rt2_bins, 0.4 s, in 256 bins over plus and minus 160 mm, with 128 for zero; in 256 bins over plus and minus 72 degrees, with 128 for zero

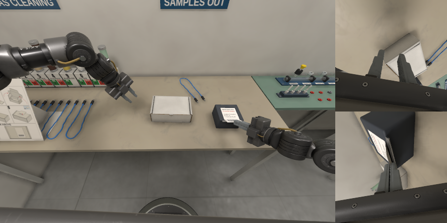R 493 -308 99, 76 45 -48, -53 -1 -85, 0. L 592 196 148, 21 -34 -92, 68 -62 38, 28. Base. Head 2 49. Camera 126 3 593, 65 2 -76, 4 -100 0

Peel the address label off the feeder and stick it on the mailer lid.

0 129 128 131 128 128 128 255 128 128 128 128 128 128 189 128 128 128 128 128
